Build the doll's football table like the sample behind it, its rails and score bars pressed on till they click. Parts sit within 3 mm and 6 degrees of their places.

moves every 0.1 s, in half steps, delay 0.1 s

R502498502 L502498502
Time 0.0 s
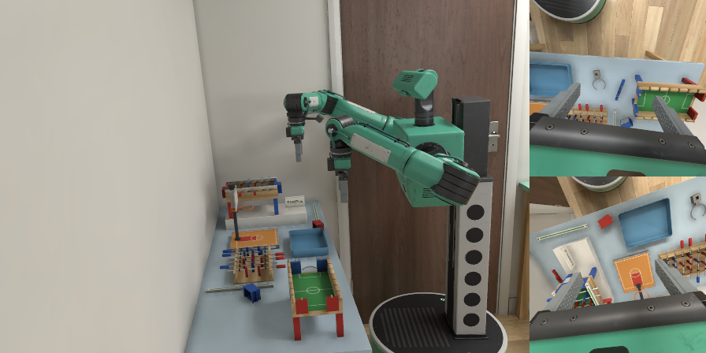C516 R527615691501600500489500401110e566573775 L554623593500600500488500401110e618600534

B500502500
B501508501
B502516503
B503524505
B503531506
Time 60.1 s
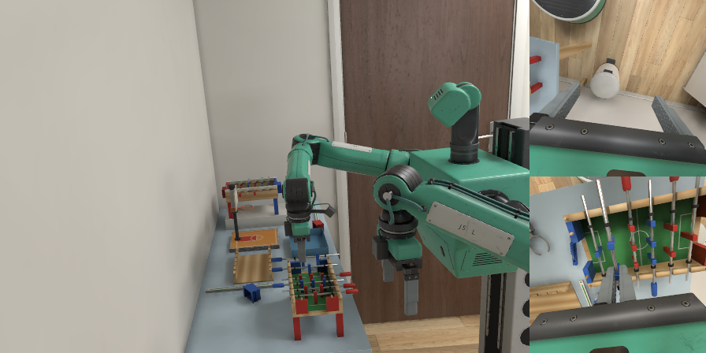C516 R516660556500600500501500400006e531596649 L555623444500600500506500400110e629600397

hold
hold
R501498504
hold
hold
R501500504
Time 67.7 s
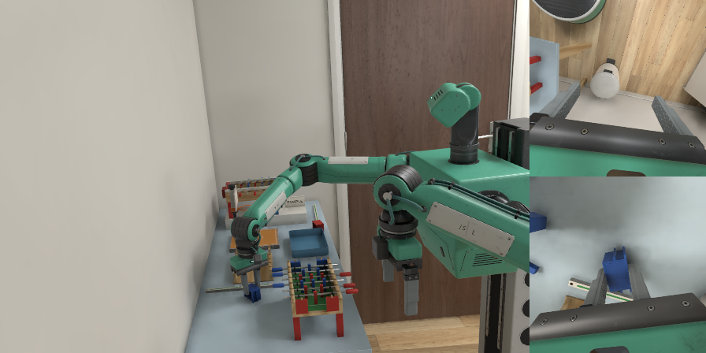C516 R475693576500600500415500448032e529615649 L555623444500600500506500400110e629600397

R501472502
R504448501498498501500
R511422501498494501500e504458505
R521402502499488498500
R533392499499482496500
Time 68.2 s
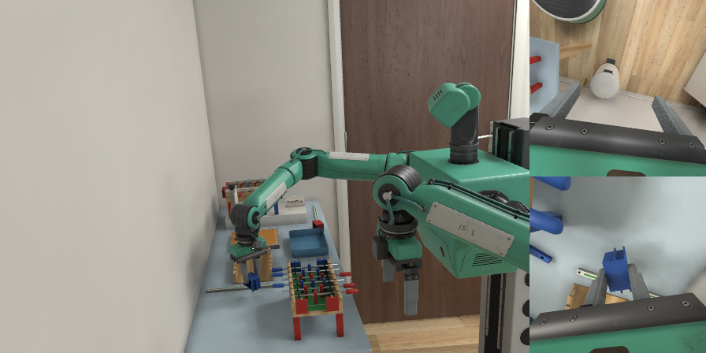C516 R476680576500600499417500445032e530609651 L555623444500600500506500400110e629600397

R541396499497476497500
R548398499495470497500
R560416499494462495500
R575436499496452493500
R591460499495444491500e513488523
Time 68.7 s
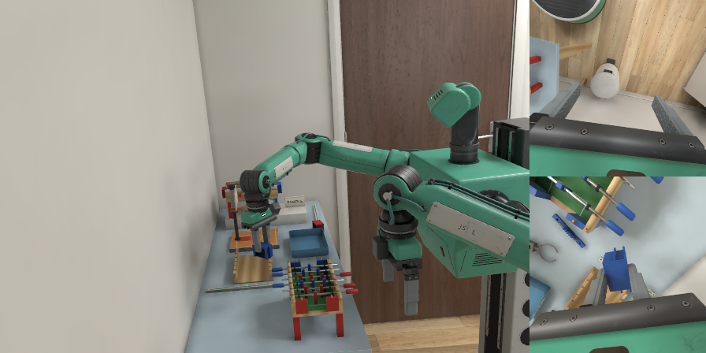C516 R489655575503600497435500424032e534597657 L555623444500600500506500400110e629600397

R601480498495438489500e510498522
R605494497497434488500e507506519
R599504498497436488500e503510512
R585516498499446490500
R560530499500464492500
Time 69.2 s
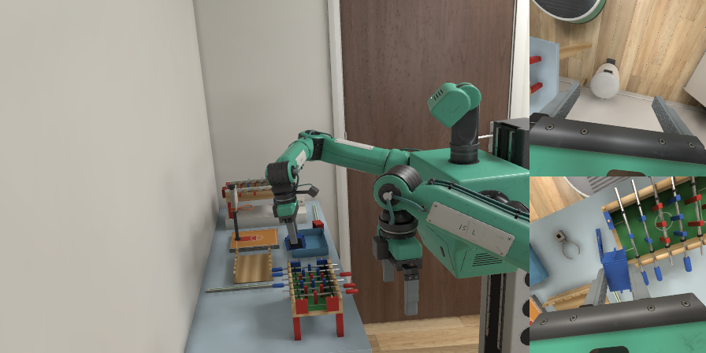C516 R514651574514599498487500401031e537596664 L555623444500600500506500400110e629600397

R534536501500480494500
R513530502
R505520503
R502508501498500501500
hold
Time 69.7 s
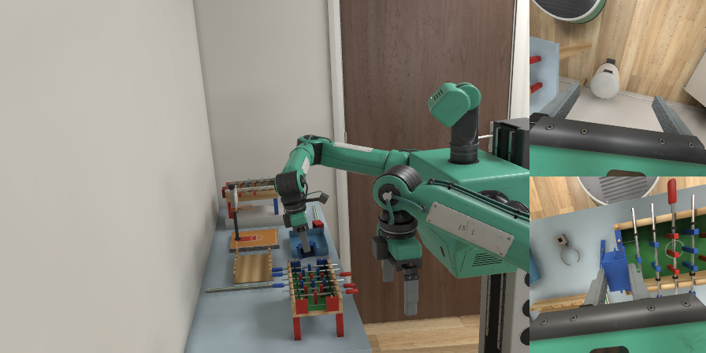C516 R521659574518598500500500400031e536601664 L555623444500600500506500400110e629600397

hold
hold
R501502502
R501506502
R501508502
R502510501
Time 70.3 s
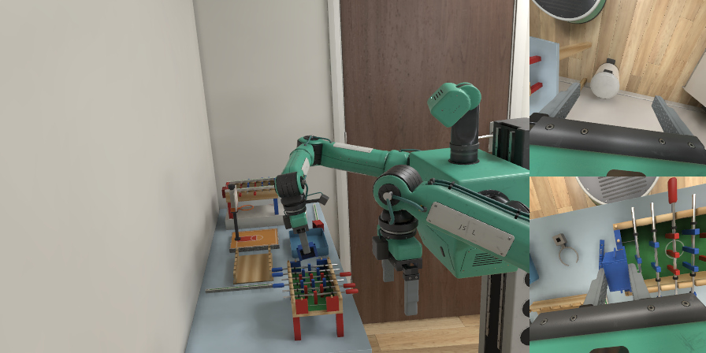C516 R520660574518598500500500400031e536601664 L555623444500600500506500400110e629600397

R502510501
R502508501
R501504502
hold
R499498502
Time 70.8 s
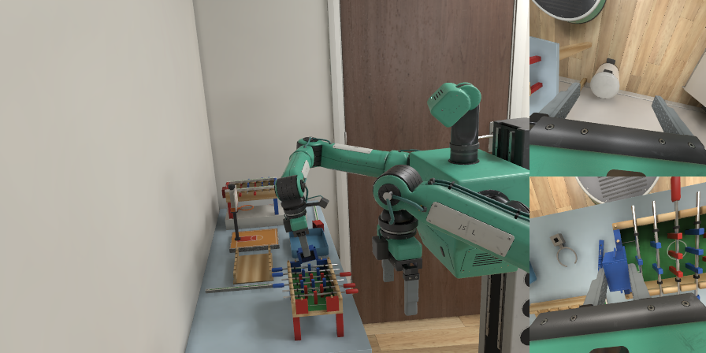C516 R520662574518598500500500400031e536603664 L555623444500600500506500400110e629600397

R499498502
R499500502
R499502502501500504500
R501506502500500508500
R501510502499500513500
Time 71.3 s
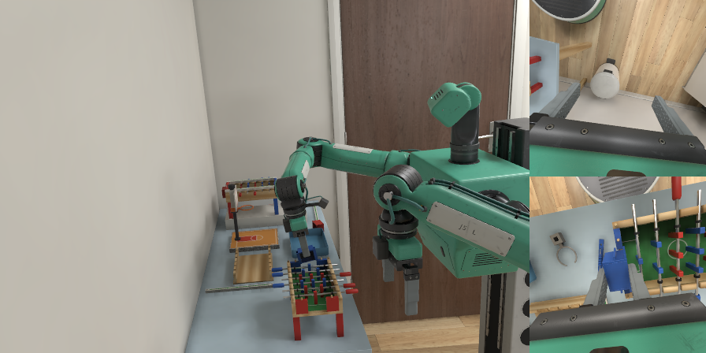C516 R520662574516599500501500400031e536603664 L555623444500600500506500400110e629600397

R502510501499500513500
R502508501499500513500
R504508501499500513500
R505508503499500511500e503494503
R505508503499500511500
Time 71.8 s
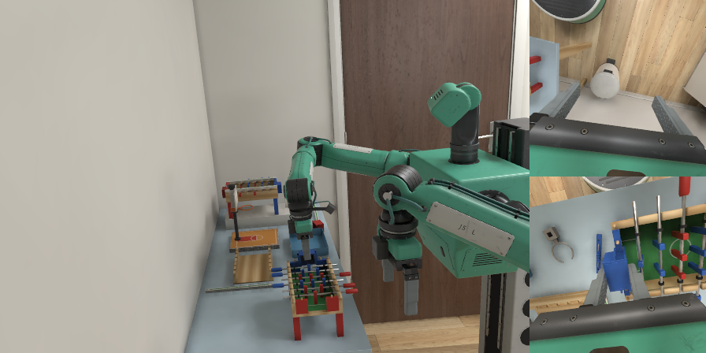C516 R521665574505600500501500400031e537602665 L555623444500600500506500400110e629600397

R504508501498500509500
R504510501499500504500
R502510501
R502510501
R502510501
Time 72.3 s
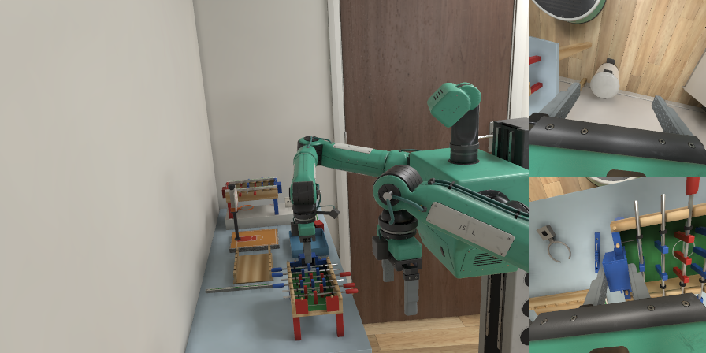C516 R521668574500600500501500400031e537602666 L555623444500600500506500400110e629600397

R502512501
R502512501
R502510501
R502508501
R502506501
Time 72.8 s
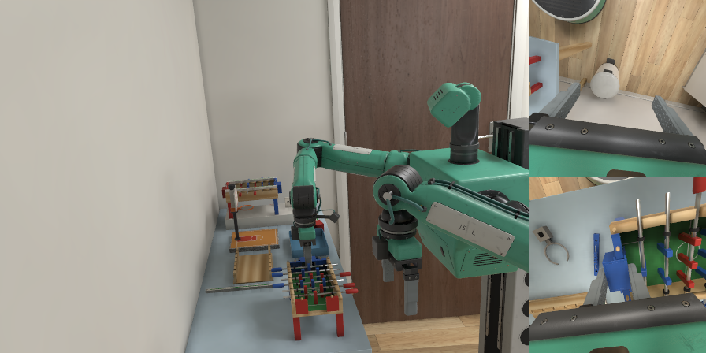C516 R521671574500600500501500400031e537604666 L555623444500600500506500400110e629600397

hold
hold
R502500501500500500510
R502500501500500500509
hold
hold
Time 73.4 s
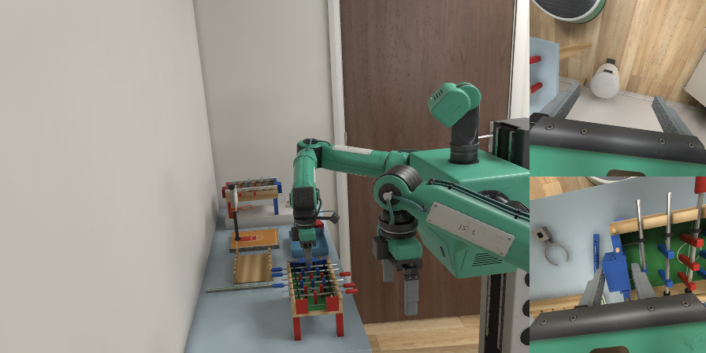C516 R521672574500600500501500400041e536604665 L555623444500600500506500400110e629600397

R501496504
R501480504
R503460503
R505438511500504500500
R505424524500508500500e518462520
R512438555500516500500e534468546
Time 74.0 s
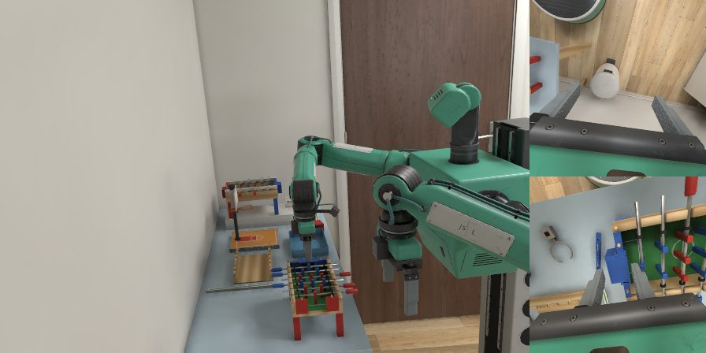C516 R521664575500600500499500400040e538601667 L555623444500600500506500400110e629600397

R519466586500524500500e551488575
R521492610500530500500e567506595
R522510619500534500500e576520599
R523520622500536500500e586528598
R523522624500536500500e595532591
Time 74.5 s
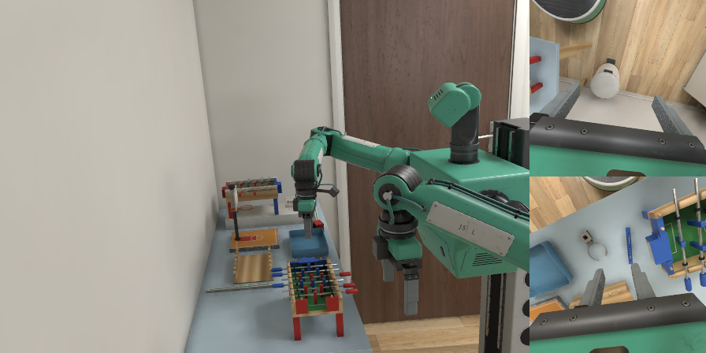C516 R525657598500600500477500403040e553599687 L555623444500600500506500400110e629600397

R523522622500536500500e601532583
R523522624502538499500e608532577
R525522624502536499500e611534566
R523522624500536500500e617536558
R523522622500536500500
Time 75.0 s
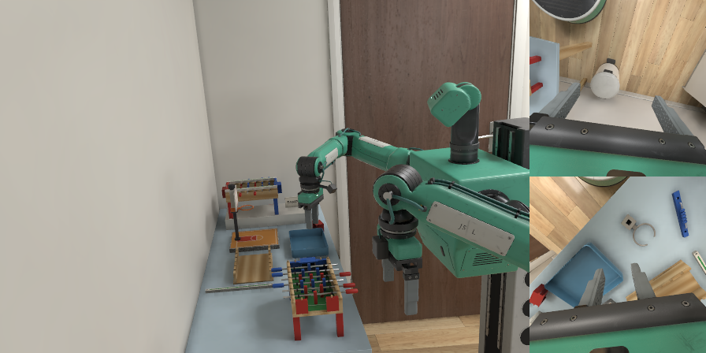C516 R531663631500600500445500416040e582608710 L555623444500600500506500400110e629600397

R522520621502536499500
R524522620502536499500
R523522622500536500500
R523520624500536500500
R523522622502536499500
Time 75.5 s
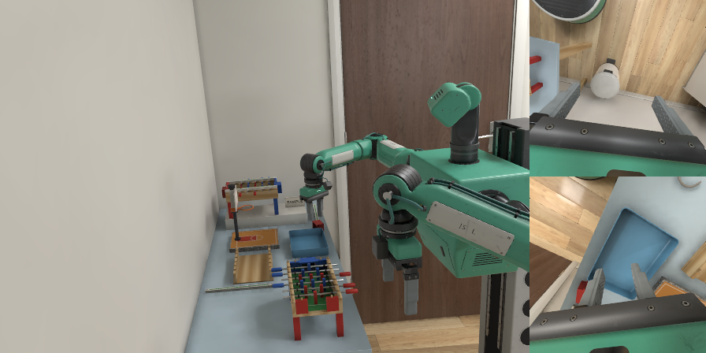C516 R537669664500600499420499440040e613617719 L555623444500600500506500400110e629600397

R521522617502536499500
R522524612500534500500e563522496
R518532593500528500500
R512540565502518501500
R506538536502510499500
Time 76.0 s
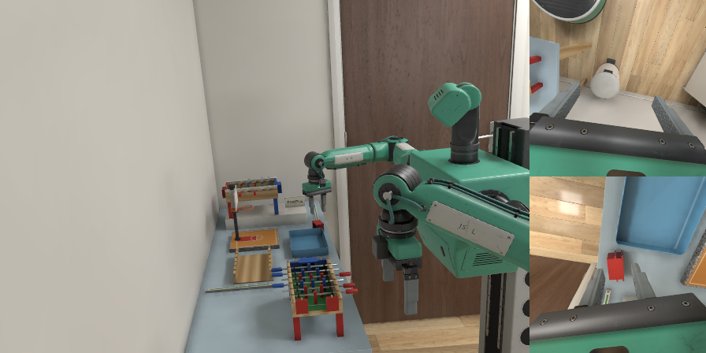C516 R542676695500600499405500467040e633623719 L555623444500600500506500400110e629600397

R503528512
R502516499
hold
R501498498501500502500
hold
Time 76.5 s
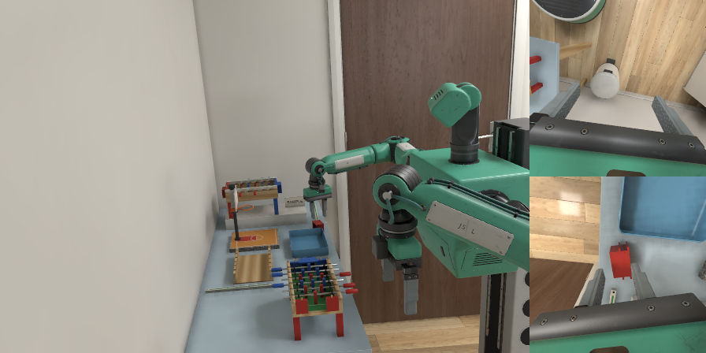C516 R543683700501600500404500472040e634623719 L555623444500600500506500400110e629600397

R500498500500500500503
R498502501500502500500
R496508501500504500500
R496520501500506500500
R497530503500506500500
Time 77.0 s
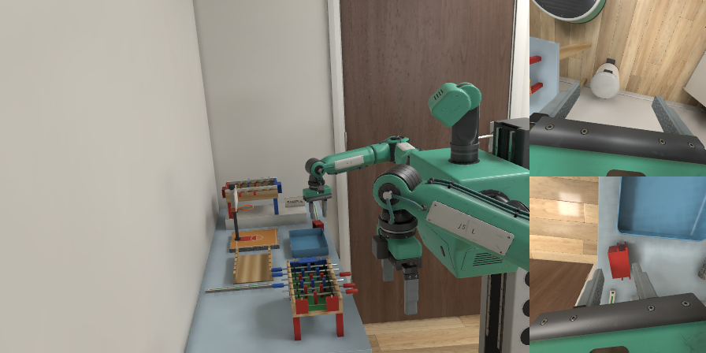C516 R542684700500600500404500473043e634622719 L555623444500600500506500400110e629600397

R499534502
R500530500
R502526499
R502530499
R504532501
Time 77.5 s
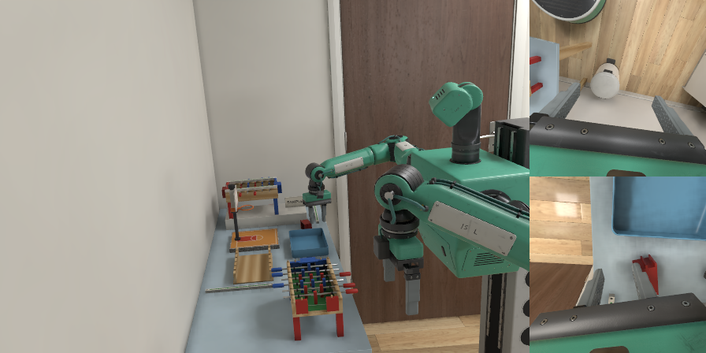C516 R542689700498600500403498476043e633621720 L556623444500600500506500400110e629600397

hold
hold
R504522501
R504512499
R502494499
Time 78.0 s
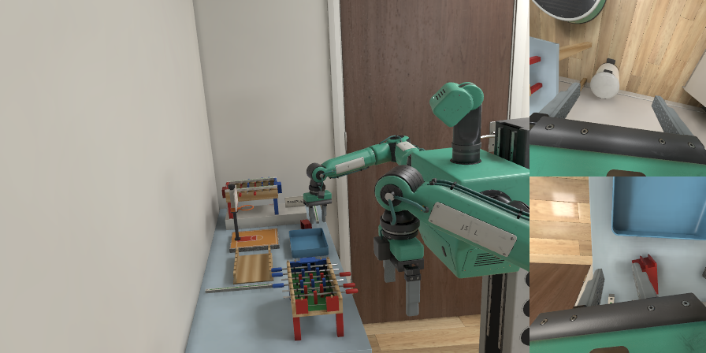C516 R542689700497600501403497476043e633622719 L556623444500600500506500400110e629600397

R498476501e492504500
R485468506
R472470510500498500500
R460482514500496500500
R453490518500496500500
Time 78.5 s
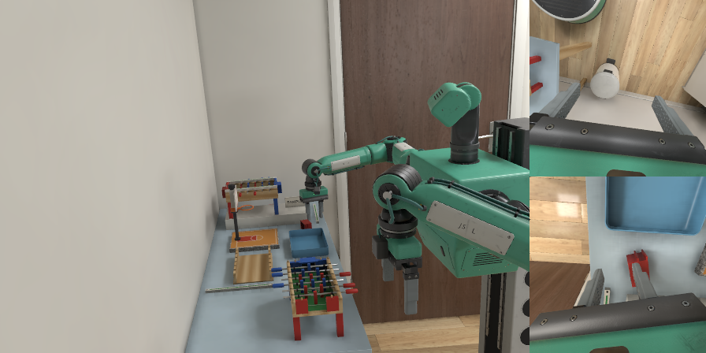C516 R538684701500600500403500475043e630622720 L555623444500600500506500400110e629600397

R461496515
R476496509500498500500
R489496505
hold
R502498499
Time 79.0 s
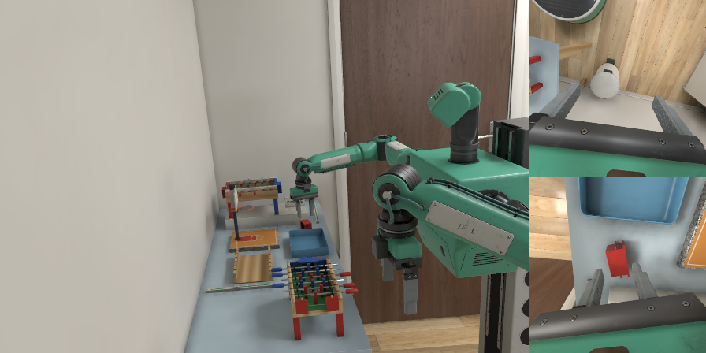C516 R529683705500600500404500473043e621620720 L555623444500600500506500400110e629600397

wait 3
R501498498
hold
R501498498
hold
hold
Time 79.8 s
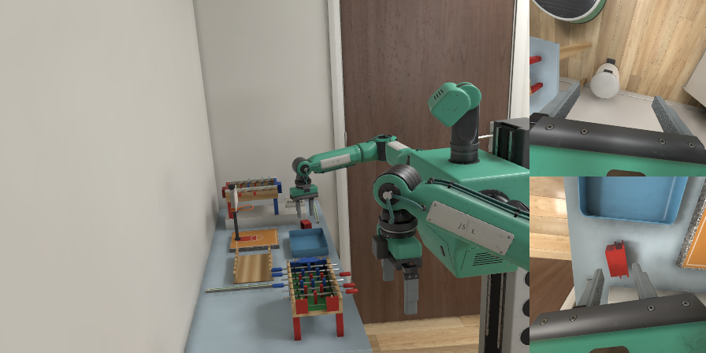C516 R529683704500600500404500473043e621620720 L555623444500600500506500400110e629600397

hold
R502506499
R502514499
R502524499
R502530499
R502532499
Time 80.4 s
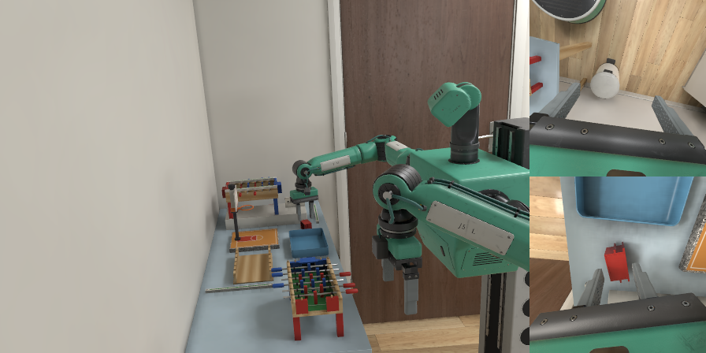C516 R529687704500600500404500473043e621620720 L555623444500600500506500400110e629600397

R502528499
R504520499
R502510499
R502502499
hold
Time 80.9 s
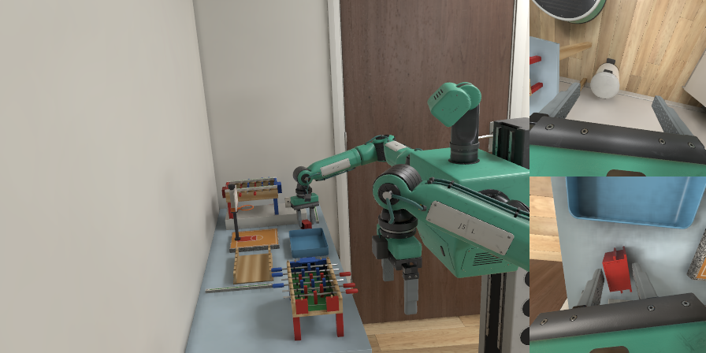C516 R529693704500600500404500473043e620619720 L555623444500600500506500400110e629600397

hold
hold
R502498499500500500483
hold
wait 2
R499488498
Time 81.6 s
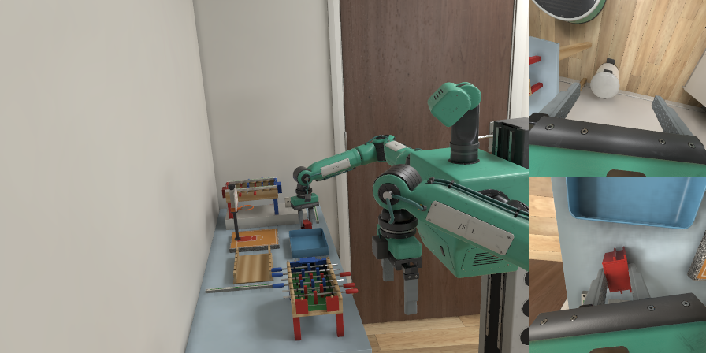C516 R529693704500600500404500473032e620619720 L555623444500600500506500400110e629600397

R501472496
R502448487500504500500
R503426474500508500500
R500420450500514500500
R498434421498522499500
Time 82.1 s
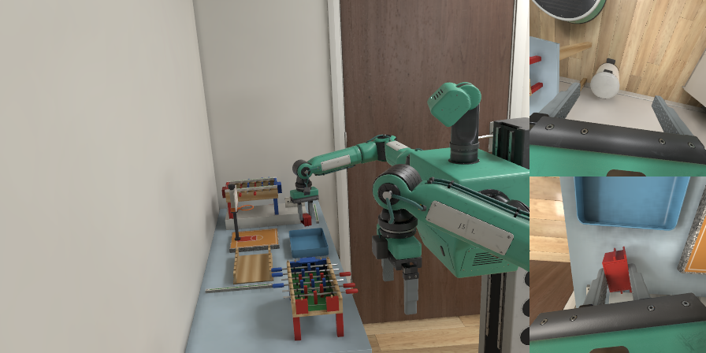C516 R529683701500600500403500476032e621619720 L555623444500600500506500400110e629600397

R498450399498528499500
R496464387498530499500
R497472382496532501500
R499474380496534501500
R499474380494534502500e434478488 Le500500500
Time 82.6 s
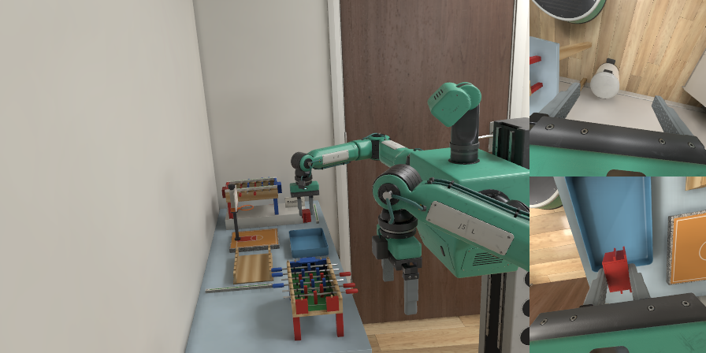C516 R528670674500600498400500501032e611617719 L555623444500600500506500400110e629600397

R496474378494534502500
R497472380496534501500
R499474380496534499500
R497474380496534501500e408462462
R496474378496534501500
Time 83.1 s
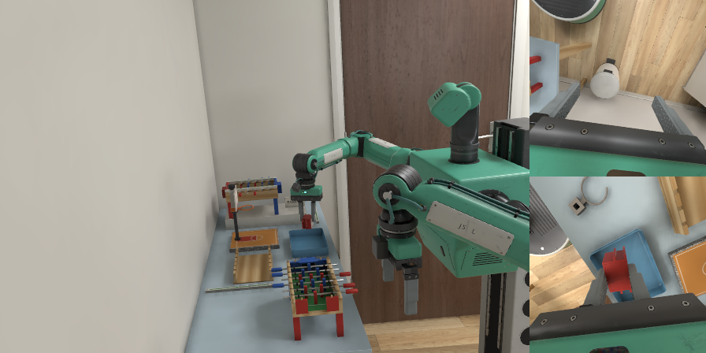C516 R527663642498600495405500532032e591611714 L555623444500600500506500400110e629600397

R495472381496534501500
R497472380495534504500
R497474382495534504500e409462430
R497474382497534503500e411456424
R495474383497534503500e412460413
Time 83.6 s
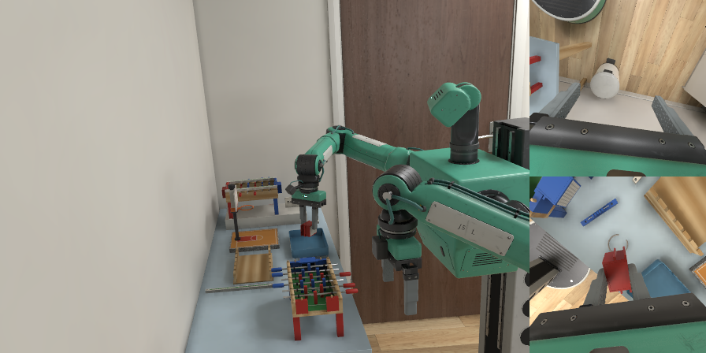C516 R526657609495600494420500560032e565600699 L555623444500600500506500400110e629600397

R495474383497532503500e419462407
R495478383497532503500e425462399
R497484382497534503500e432468393
R497490380497536503500e438470385
R495494381497534503500e447474380
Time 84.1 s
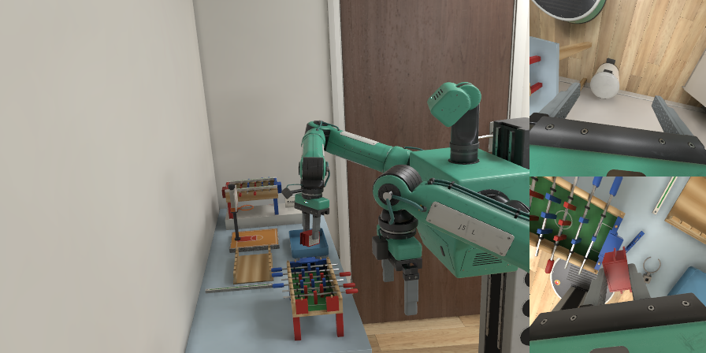C516 R525651576491599494442499582032e544589672 L555623444500600500506500400110e629600397

R495496381497534505500e454478378
R497498380497534505500e462482374
R497496382497534505500e472484375
R495498383497534503500e482488372
R495500383497534503500
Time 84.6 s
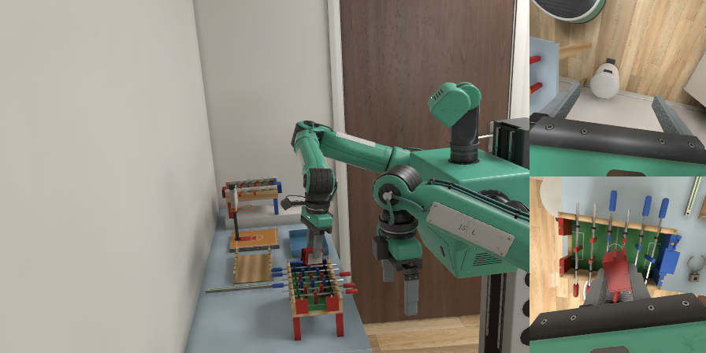C516 R523651543486599497471499596032e532583638 L555623444500600500506500400110e629600397

R495502389497532505500
R498512407499528504500
R498526436499520502500
R499534467499510502500
R499532490498504501500
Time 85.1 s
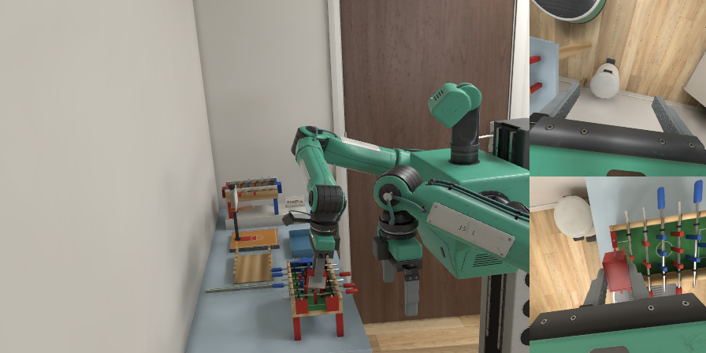C516 R522654516483599500498499600032e531583609 L555623443500600500506500400110e629600397

R500520500
R501508504
hold
hold
hold
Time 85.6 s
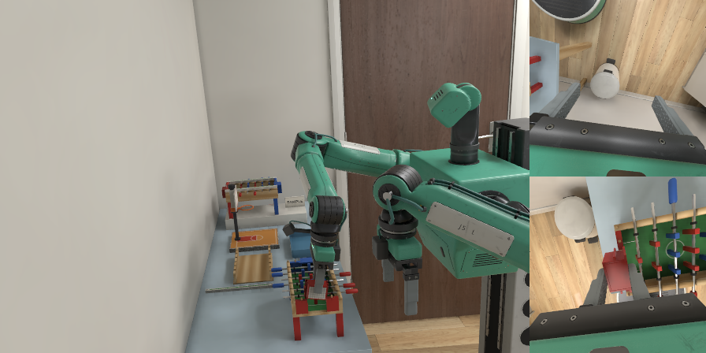C516 R522659514483599500500500600032e531586607 L555623444500600500506500400110e629600397

hold
hold
R501498504
hold
R501498504
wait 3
R503500503
R503502503
R503506503500498500500
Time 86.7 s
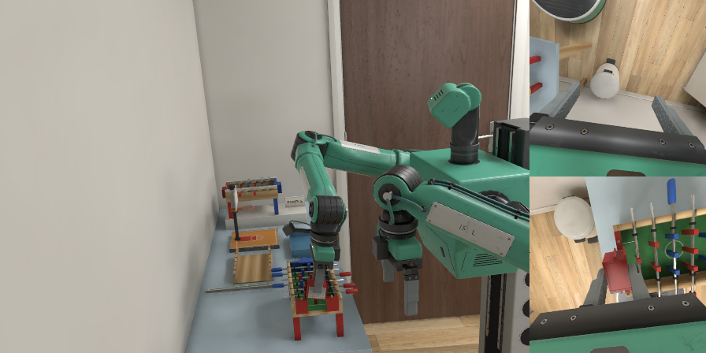C516 R522659515483599500500500600032e531586607 L555623444500600500506500400110e629600397

R503508503
R502510501
R502508501
hold
hold
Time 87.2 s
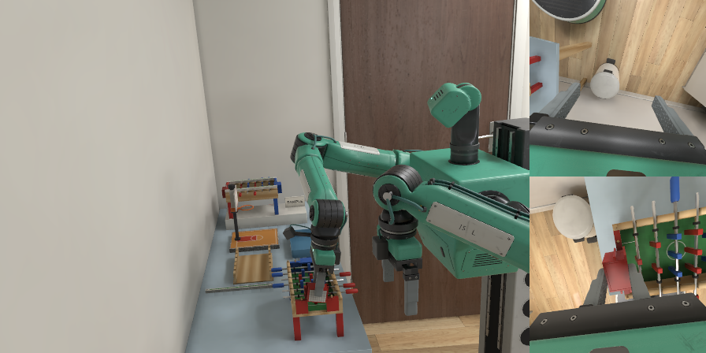C516 R522662515483599500499500600032e530587607 L555623444500600500506500400110e629600397

R505498503
R507500502
hold
R502502501499500498500
R501506502500500494500
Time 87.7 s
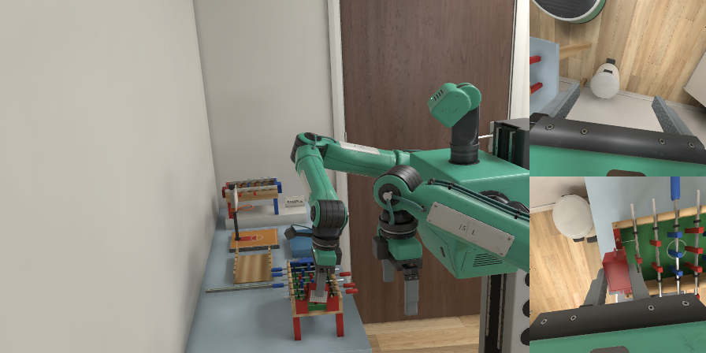C516 R523662515483599500499500600032e530587607 L555623444500600500506500400110e629600397

R501508502501500489500
R501508502499500488500
R501508502499500490500
R499508502501500489500
R499508502501500489500
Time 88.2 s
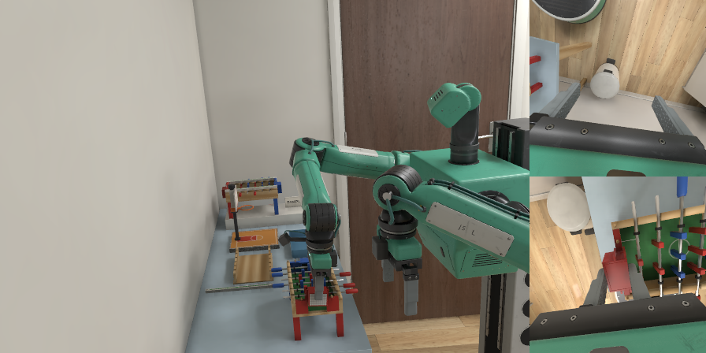C516 R522664515492600500499500600032e529591607 L555623444500600500506500400110e629600397

R499508502499500490500
R499508502500500492500
R501510502
R501510502
R501510502500500500500
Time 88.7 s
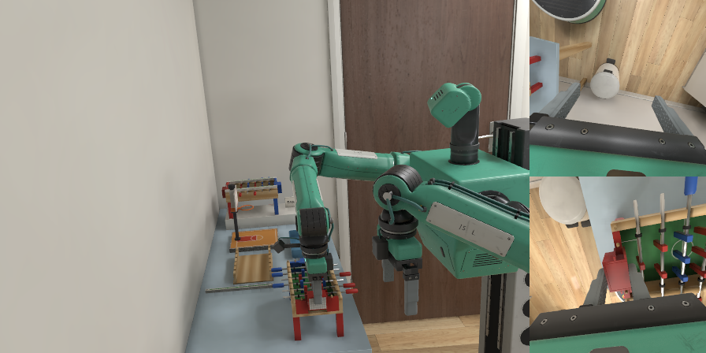C516 R522667515500600500499500600032e528595607 L555623444500600500506500400110e629600397

R501510502
R501510502
R501508502
R501510502
R501510502
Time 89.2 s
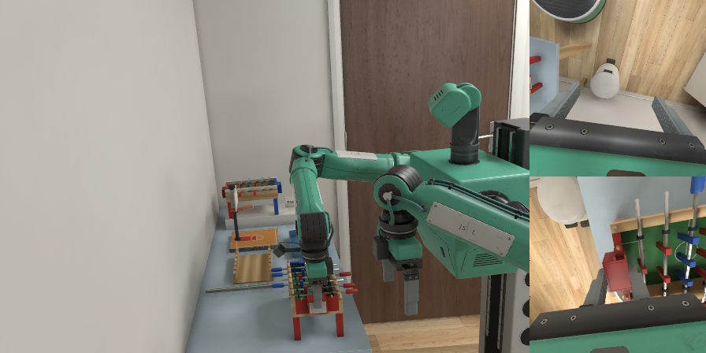C516 R522670515500600501499499600032e528597607 L555623444500600500506500400110e629600397

hold
hold
hold
R501498504500500500510
R501498504500500500509
hold
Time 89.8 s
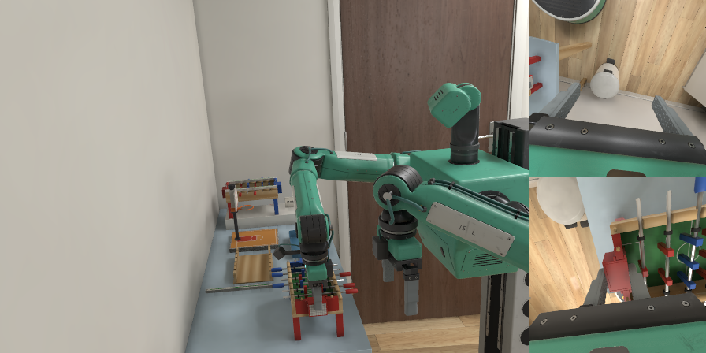C516 R522672515500600501499499600037e527598607 L555623444500600500506500400110e629600397

R502498501
R502490501
R502472501
R502448508
R504428520500498500500
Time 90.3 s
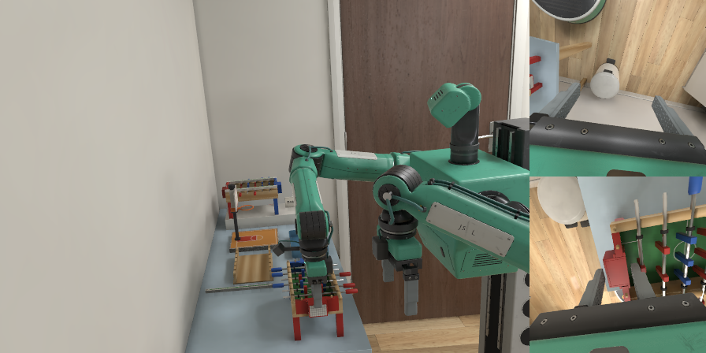C516 R522668515500600501499499600041e528596607 L555623444500600500506500400110e629600397

R508428541500492500500
R511448576500484500500
R513472604502480499500
R515488623504476501500
R516496629504474501500e514492615
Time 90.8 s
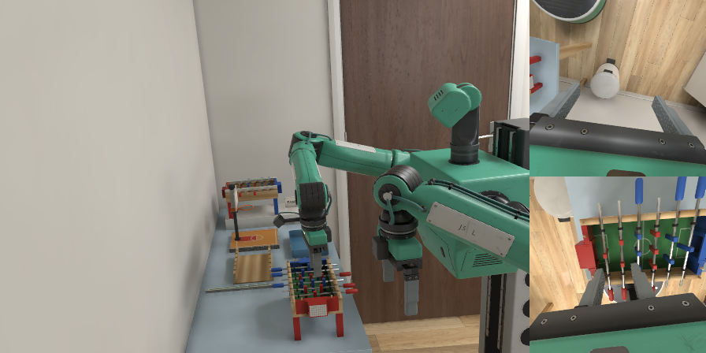C516 R524654533500600501487499599041e529589623 L555623444500600500506500400110e629600397

R517500630504474501500e521496617
R517500630504474499500e528504619
R517500630504474499500
R517500630504476501500
R515502633504474501500
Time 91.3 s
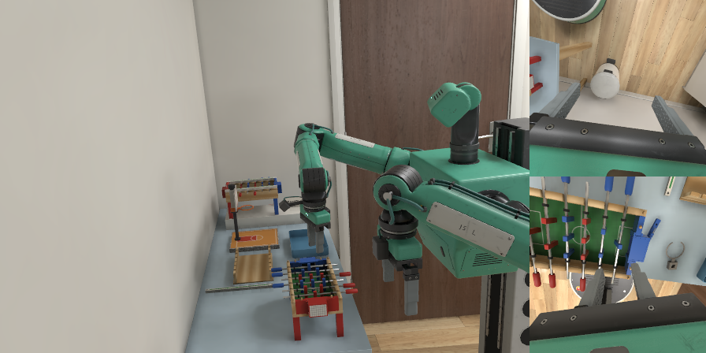C516 R527654568498600504463496593041e536588655 L555623444500600500506500400110e629600397

R515506633504474501500
R516512629504474501500e572522612
R516516629504474501500e581526608
R516518629504476501500e591534605
R514518629502476501500e602540600
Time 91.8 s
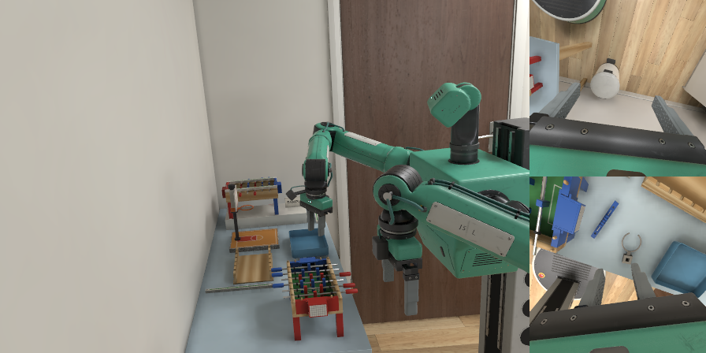C516 R531657603496600506442493581041e554594687 L555623444500600500506500400110e629600397

R514518629502474501500e610544591
R516518629503474503500e620546584
R516518629505474503500
R516516627504476501500
R514516627502476501500
